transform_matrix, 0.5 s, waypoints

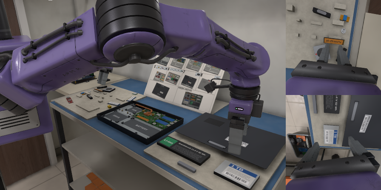R 556 -407 116, 0 0 -100, 87 50 0, 94. L 485 522 58, -39 -10 -92, -21 98 -2, 28. Base. Camera 94 -742 445, 44 83 -35, 87 -48 -4
right matrix: -0.500 0.866 -0.001 0.556 0.866 0.500 -0.004 -0.407 -0.003 -0.003 -1.000 0.116; gripper: 0.094
left matrix: -0.896 -0.215 -0.388 0.485 -0.190 0.976 -0.101 0.522 0.401 -0.016 -0.916 0.058; gripper: 0.028
base: 0.000 0.000 0.000

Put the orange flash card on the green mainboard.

right matrix: -0.500 0.866 -0.001 0.555 0.866 0.500 -0.005 -0.407 -0.003 -0.003 -1.000 0.116
left matrix: -0.881 -0.261 -0.395 0.482 -0.237 0.965 -0.109 0.522 0.409 -0.003 -0.912 0.046
